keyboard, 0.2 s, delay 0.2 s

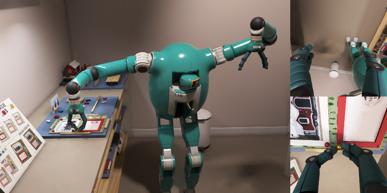R -398 694 1371, 0 100 0, 100 0 6, 9, tips 0 -11 145, 12 13 145, -12 17 146. L 587 410 1490, 0 100 0, -99 0 -13, 126, tips 0 75 145, 12 -74 147, -12 -74 147. Base. Camera 745, -1 35 93, 100 3 0

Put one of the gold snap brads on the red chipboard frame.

R> x9
